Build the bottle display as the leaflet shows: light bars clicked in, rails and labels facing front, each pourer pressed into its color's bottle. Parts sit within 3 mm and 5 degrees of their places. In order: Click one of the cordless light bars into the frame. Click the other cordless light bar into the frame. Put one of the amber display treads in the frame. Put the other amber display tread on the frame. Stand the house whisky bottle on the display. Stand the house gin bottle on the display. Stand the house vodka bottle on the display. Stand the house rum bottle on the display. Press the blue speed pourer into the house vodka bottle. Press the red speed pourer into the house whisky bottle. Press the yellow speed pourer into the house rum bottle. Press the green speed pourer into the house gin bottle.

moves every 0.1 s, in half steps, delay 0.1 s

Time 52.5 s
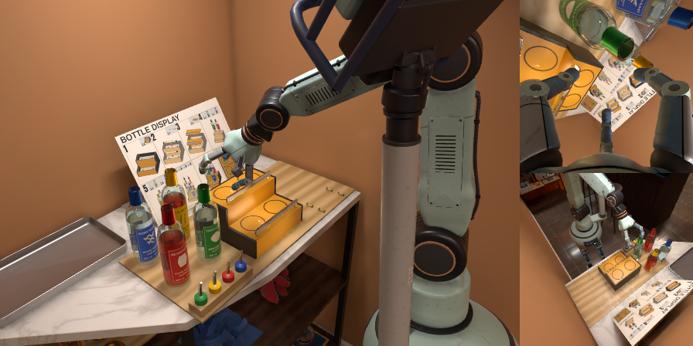C530 R476634482449580532434440544088t500448647i545526647m455526646e582547432

R445494410498492499500
R445504410499492497500
R445512410497492496500
R448516413497492496500
R450520421497492496500
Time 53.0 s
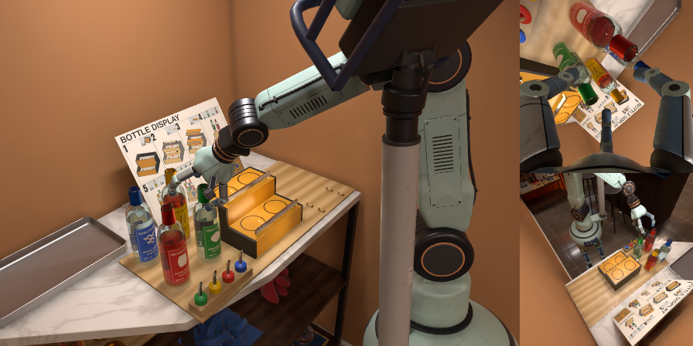C530 R462634457449581529429441540088t500448647i545526647m455526646e576548432

R461530446498494499500
R475536475498496499500
R490524494
hold
hold
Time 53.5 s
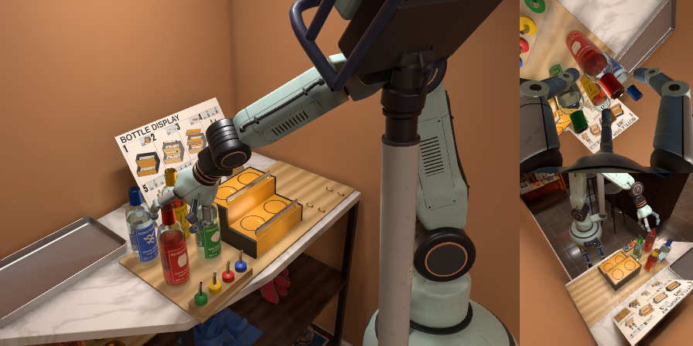C530 R454641447450582527427443538088t500448647i545526647m455526646e566551432

hold
R496524507500502500500
R491550511500504500500
R488570514500504500500
R487576511
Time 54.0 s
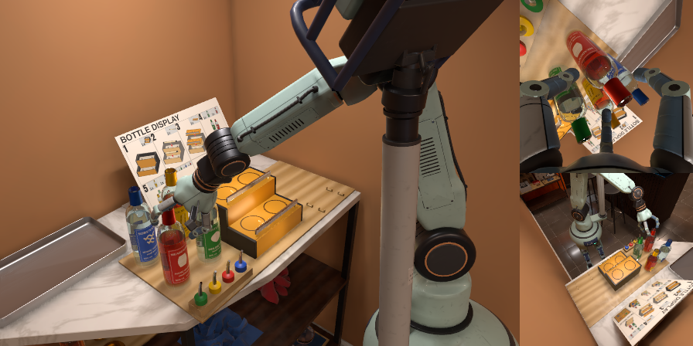C530 R453648449450582527428443539088t500448647i545526647m455526646e562552432

R486568508
R490558506
R493546505
R494532503
R496516503
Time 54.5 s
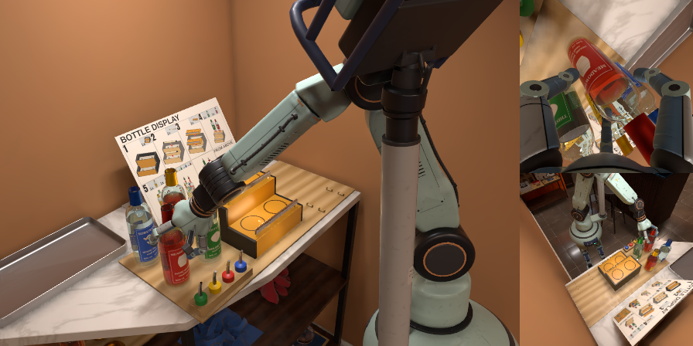C530 R451664451450582528428443539088t500448647i545526647m455526646e551556433

R500506500
hold
hold
Rt500505500i496498500m504497500
hold
Rt500505500i496498500m504497500
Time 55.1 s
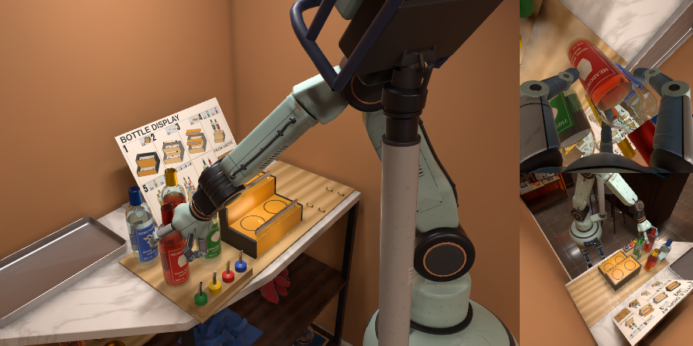C530 R450665451450582528428443539087t500449647i545526647m456526646e549557433

Rt500505500i496498500m504498500
Rt500505500i496497500m504498500
Rt500505500i496497500m504498500
Rt500505500i496497500m504498500
Rt500499500i499500500m504498500
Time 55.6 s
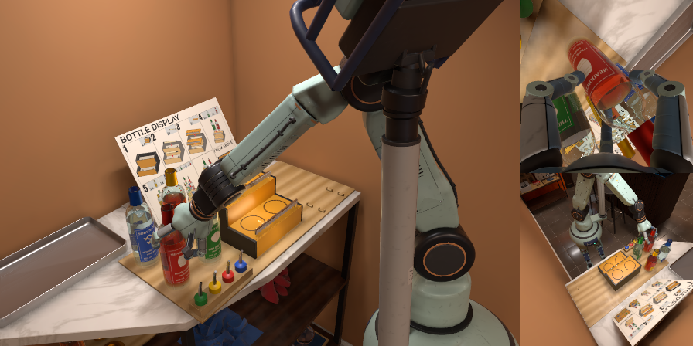C530 R450665451450582528428443539072t500457647i539522647m462522647e549557433

Rt500499500m504498500
Rm504498500
Rm504498500
Rt500507499i492495499m508496499
Rt500521495i474485492m524486491
Rt500534488i460477481m538478479
Rt500536486i456475476m542476474
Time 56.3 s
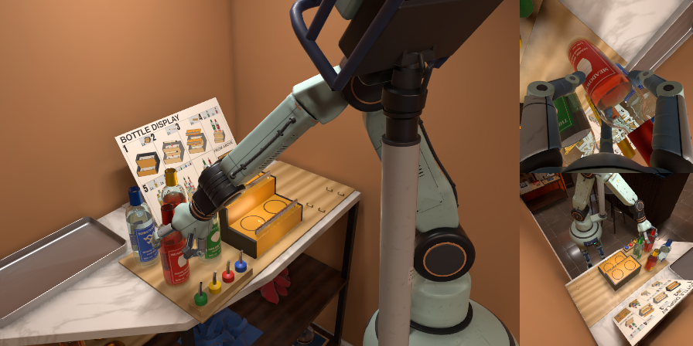C530 R450665451450582528428443539066t500459646i537521647m467519647e549557433

hold
hold
hold
hold
R499498502
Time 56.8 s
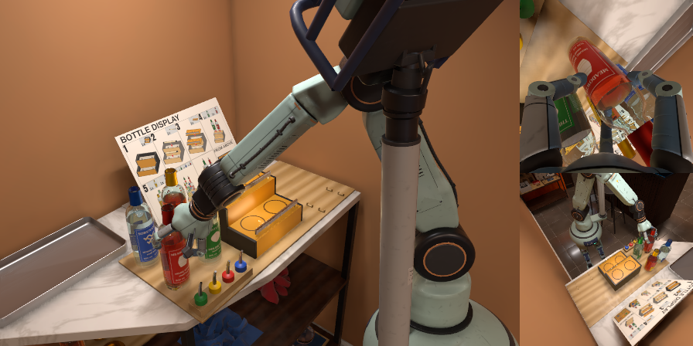C530 R451665451450582527428443539063t500461646i536520646m468518646e549557433

hold
hold
R499472502
R499442502
R499412502t500532487i457481477m543480474
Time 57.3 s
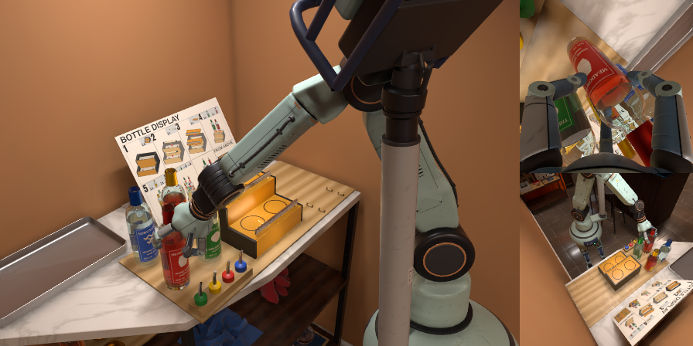C530 R451664451451583527427444540060t500462646i536517646m468516646e550557433

R503398499
R504384497500500500500i456483476
R501384498
R500386500498500499500
R502388501t500529488i456483476m544480473
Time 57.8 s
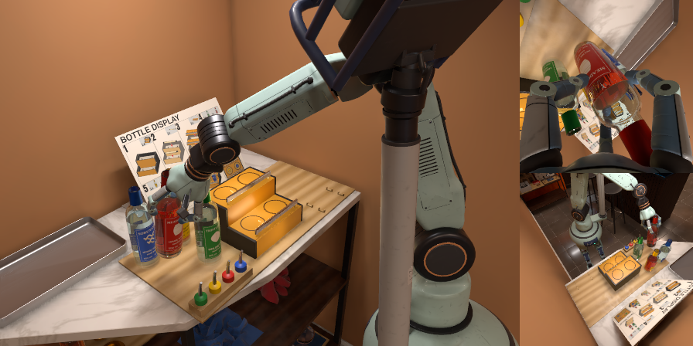C530 R450638451451583527427444540059t500464645i535517646m468517646e563552432

R503390499
R503390502
R507392508500500500500t500528489i455484476
R515398522
R529418546499500497500
